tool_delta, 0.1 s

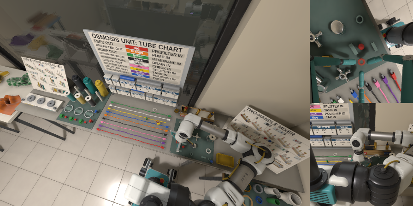R 171 968 227, 0 100 0, -97 0 -24, 34, tips 0 -23 167, 20 12 167, -20 12 167. Base. Camera 972, 0 86 51, 100 0 0

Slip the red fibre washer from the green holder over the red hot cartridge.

R499501509500500500499t500500500i499500500m500500500 B500500500
